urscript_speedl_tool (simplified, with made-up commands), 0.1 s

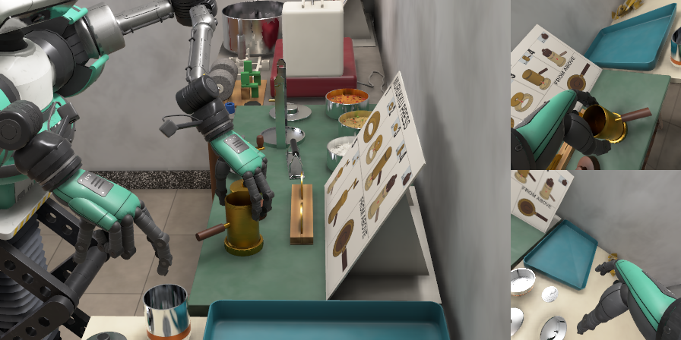R -202 561 873, 0 100 0, 98 0 -20, 96, tips 15 -12 123, 24 105 124, 6 106 125, -10 40 66, -21 39 60. L -58 713 1280, -1 100 1, -79 -1 62, 69, tips 15 -4 125, 24 -88 126, 6 -89 125, -10 -40 66, -22 -39 59. Camera 803, -2 45 89, 100 4 0

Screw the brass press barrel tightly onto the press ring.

right: speedl(in_tool([-0.001, -0.001, 0.000, 0.00, 0.00, 0.00]), a=5)
right: rq_move(0)
right: set_thumb([0.000, 0.000, 0.000])
right: set_index([0.000, 0.000, 0.000])
right: set_middle([0.000, 0.000, 0.000])
right: set_ring([0.000, 0.000, 0.000])
right: set_little([0.000, 0.000, 0.000])
left: speedl(in_tool([0.001, 0.000, 0.000, 0.00, 0.02, -2.07]), a=5)
left: rq_move(72)
left: set_thumb([0.000, 0.000, 0.000])
left: set_index([0.000, 0.000, 0.000])
left: set_middle([0.000, 0.000, 0.000])
left: set_ring([0.000, 0.000, 0.000])
left: set_little([0.000, 0.000, 0.000])
